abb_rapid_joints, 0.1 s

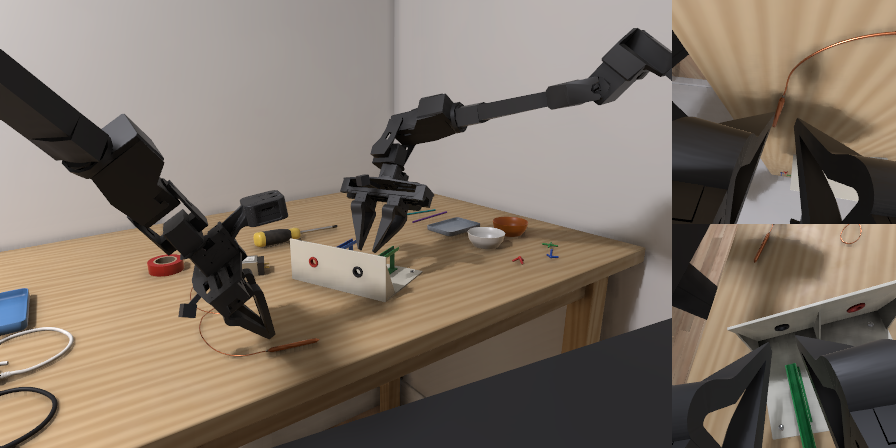R joints 28 51 52 35 83 80, 492 -106 873, -32 48 -82, 85 53 -1, 24. L joints 39 28 102 45 39 -88, 382 94 836, -4 -55 -84, 100 -6 -1, 20. Camera -150 219 1126, 88 -37 -29, -40 -92 -3
T_ROB_R: MoveAbsJ [28.2,50.8,51.6,35.4,82.8,79.8], vmax, fine, tool0;
T_ROB_R: g_MoveTo 24.0;
T_ROB_L: MoveAbsJ [38.9,27.7,102.2,45.5,38.9,-87.7], vmax, fine, tool0;
T_ROB_L: g_MoveTo 20.0;

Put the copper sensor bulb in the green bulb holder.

T_ROB_L: MoveAbsJ [39.5,28.8,102.2,46.3,37.9,-88.8], vmax, fine, tool0;
